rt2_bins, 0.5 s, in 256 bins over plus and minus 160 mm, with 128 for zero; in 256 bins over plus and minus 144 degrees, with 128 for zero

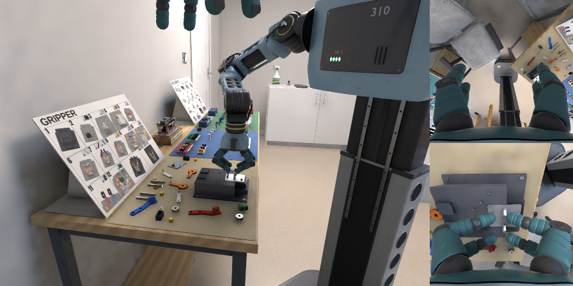R 299 -221 60, 2 1 -100, -77 64 -1, 14, tips 19 -16 109, 19 15 109, -19 15 109, -19 -15 109. L 563 87 448, 0 0 -100, 0 -100 0, 112, tips 19 66 131, 19 -66 131, -19 -66 131, -19 66 131. Base. Camera 695 350 401, -47 -82 -33, -87 50 0

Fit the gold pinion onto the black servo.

0 207 90 133 133 124 129 218 128 128 128 128 128 128 128 128 128 128 128 128 128 128 128 128 128 128 0 128 128 128 128 128 128 128 128 128 128 128 128 128 128 128
